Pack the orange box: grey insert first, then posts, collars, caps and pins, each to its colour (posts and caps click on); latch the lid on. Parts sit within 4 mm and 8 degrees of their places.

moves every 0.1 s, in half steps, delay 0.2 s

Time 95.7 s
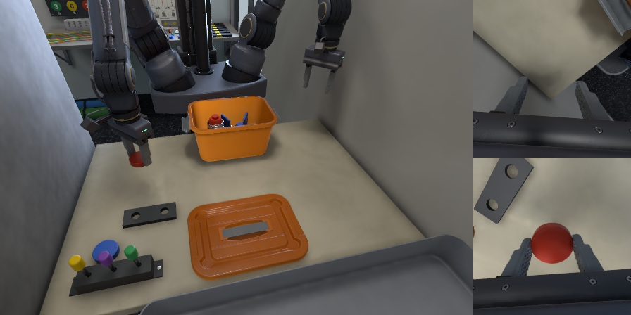C539 R438608387500600499416500554054e426488434 L566590451500600500418500557065e552482510

R578444598
R578452598
R583468602
R584484605
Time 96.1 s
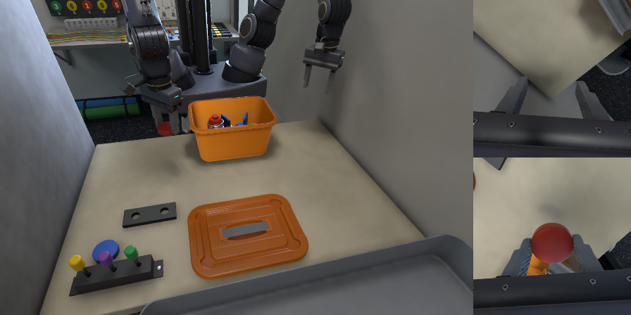C539 R455597407500600499416500554054e427480451 L566590451500600500418500557065e552482510

R585496606
R581504601
R569524589
R554542570
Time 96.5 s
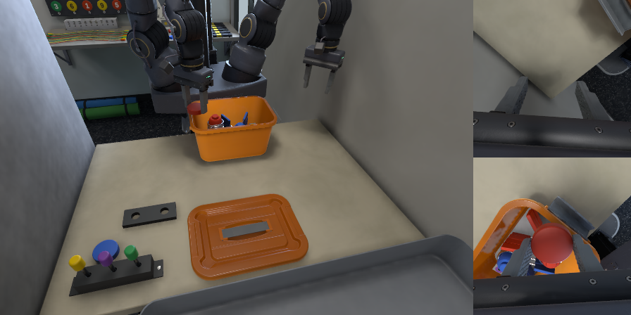C539 R473596429499600499416500554054e433477461 L566590451500600500418500557065e552482510

R534542544
R518532522
R507518508 L497498501
hold
